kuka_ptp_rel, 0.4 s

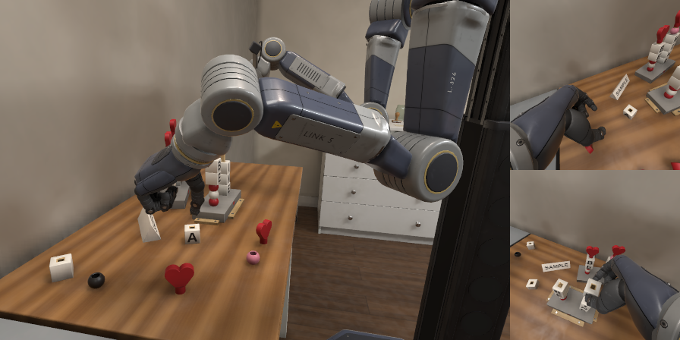R joints -53 23 49 106 2 -83 9, 492 -40 204, -2 41 -91, 100 1 -2, 15, tips 15 26 124, 16 66 125, 6 45 63, -10 42 56, -22 42 51. L joints 39 11 -8 94 38 -81 -20, 469 284 121, 0 -41 -91, -100 -1 0, 23, tips 15 -21 124, 15 -73 125, 6 -44 74, -10 -40 66, -21 -39 60. Torso joints 665. Base. Camera 262 718 321, 18 -94 -28, -98 -19 2

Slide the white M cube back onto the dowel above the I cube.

R: PTP_REL {A1 -1.41, A2 -4.56, A3 0.76, A4 -3.17, A5 2.74, A6 6.55, A7 0.94}
R: GRIP(0.0)
R: SET_thumb({thumb_x 1.0, thumb_y -0.4, thumb_z 0.1})
L: PTP_REL {A1 -0.01, A2 0.04, A3 0.00, A4 -0.06, A5 0.00, A6 0.02, A7 0.00}
L: GRIP(22.3)
